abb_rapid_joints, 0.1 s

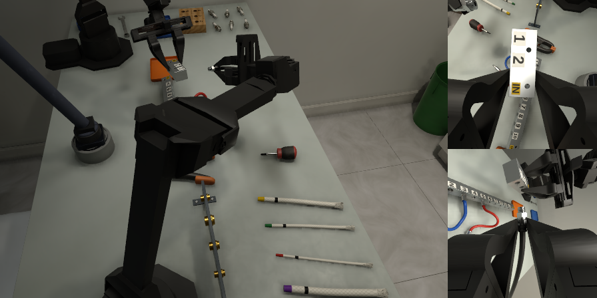R joints 36 24 84 70 77 6, 344 -35 211, -44 81 -38, 12 48 87, 10. L joints 60 -1 108 24 38 142, 248 44 190, 9 -65 -76, -99 -12 -2, 30. Camera 151 -651 672, 20 62 -76, 95 -32 0
T_ROB_R: MoveAbsJ [35.9,23.5,83.8,70.1,76.8,5.6], vmax, fine, tool0;
T_ROB_R: g_MoveTo 10.0;
T_ROB_L: MoveAbsJ [60.0,-1.4,107.8,23.9,37.5,142.0], vmax, fine, tool0;
T_ROB_L: g_MoveTo 29.6;

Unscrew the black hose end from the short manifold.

T_ROB_R: MoveAbsJ [38.3,24.9,81.7,65.3,71.1,13.7], vmax, fine, tool0;
T_ROB_R: g_MoveTo 6.3;
T_ROB_L: MoveAbsJ [53.7,-3.4,112.7,29.2,39.8,130.9], vmax, fine, tool0;
T_ROB_L: g_MoveTo 25.5;
